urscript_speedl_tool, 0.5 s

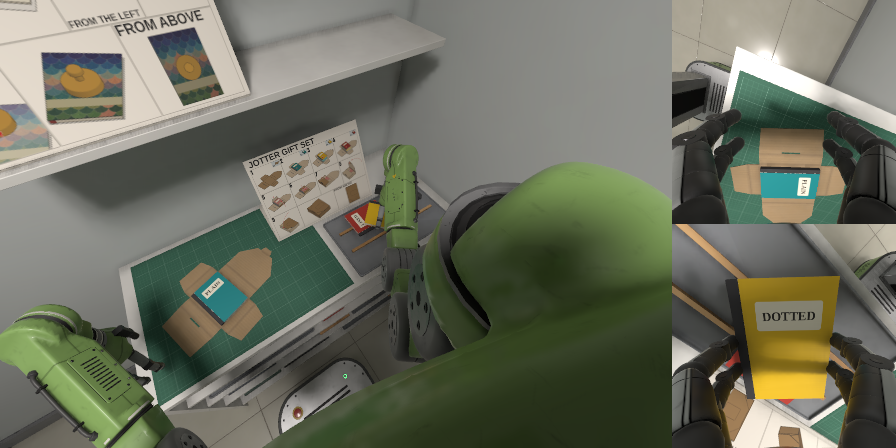R 176 721 537, 0 100 1, -25 1 -97, 99, tips 18 -58 148, 18 58 148, -18 58 147, -18 -58 148. L -478 695 85, 0 100 -1, -80 0 59, 96, tips 18 56 147, 18 -56 147, -18 -56 147, -18 56 147. Base. Camera 1651, 0 82 57, 100 0 0

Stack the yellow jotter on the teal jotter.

speedl(in_tool([-0.202, 0.193, 0.005, 0.00, 0.00, -1.31]), a=5) # right
rq_move(85) # right
set_thumb([0.000, 0.000, 0.000]) # right
set_index([0.000, 0.000, 0.000]) # right
set_middle([0.000, 0.000, 0.000]) # right
set_ring([0.000, 0.000, 0.000]) # right
speedl(in_tool([0.001, 0.000, 0.000, 0.00, 0.00, 0.00]), a=5) # left
rq_move(61) # left
set_thumb([0.000, 0.000, 0.000]) # left
set_index([0.000, 0.000, 0.000]) # left
set_middle([0.000, 0.000, 0.000]) # left
set_ring([0.000, 0.000, 0.000]) # left
set_base([0.000, 0.000, 0.000])
